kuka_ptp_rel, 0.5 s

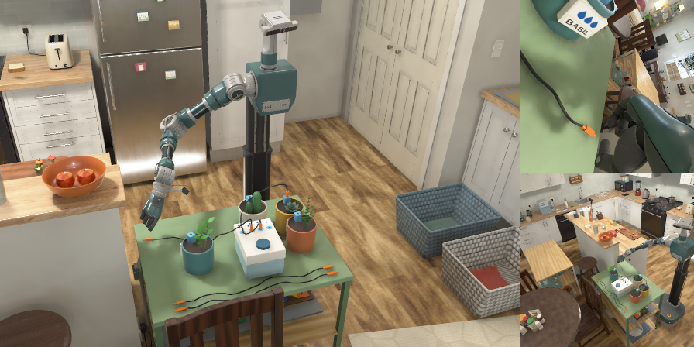R joints -18 56 15 83 30 -46 9, 401 -638 64, -12 -37 -92, 95 -30 0, 11, tips 17 28 106, 18 66 108, 6 43 74, -10 40 66, -21 39 60. Torso joints 846. Base. Camera 2091 -749 1374, -80 28 -54, 32 95 2

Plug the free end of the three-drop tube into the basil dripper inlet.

PTP_REL {A1 5.65, A2 -4.22, A3 -6.90, A4 -6.22, A5 -15.89, A6 6.91, A7 -1.00}
GRIP(11.4)
